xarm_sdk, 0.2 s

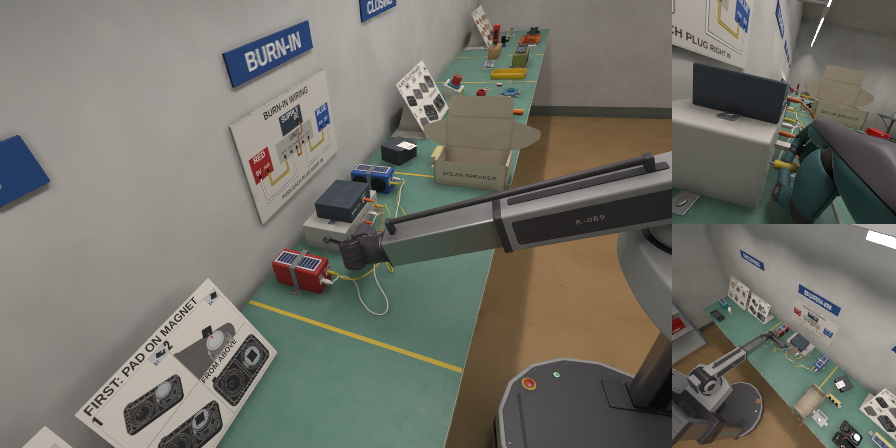R 768 -225 33, 36 -46 -81, -36 -87 33, 0, tips 16 38 103, 19 56 103, 7 32 70, -8 29 64, -17 31 56. Base. Camera 494 674 785, 29 -76 -58, -96 -25 -15
arm.set_servo_cartesian([767.8, -224.8, 33.3, 157.8, -28.4, -11.3])
arm.set_gripper_position(0)
arm.move_thumb(16.4, 37.7, 103.4)
arm.move_index(19.5, 56.5, 103.3)
arm.move_middle(6.6, 32.5, 69.6)
arm.move_ring(-8.0, 28.7, 63.8)
arm.move_little(-17.4, 31.2, 56.4)
base.move(0.0, 0.0, 0.0)

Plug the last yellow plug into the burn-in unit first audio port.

arm.set_servo_cartesian([772.5, -225.2, 33.0, 160.2, -29.6, -15.5])
arm.set_gripper_position(1)
arm.move_thumb(20.4, 60.6, 86.9)
arm.move_index(24.3, 35.6, 85.9)
arm.move_middle(6.6, 32.7, 69.1)
arm.move_ring(-8.5, 29.0, 62.2)
arm.move_little(-16.9, 31.2, 57.1)
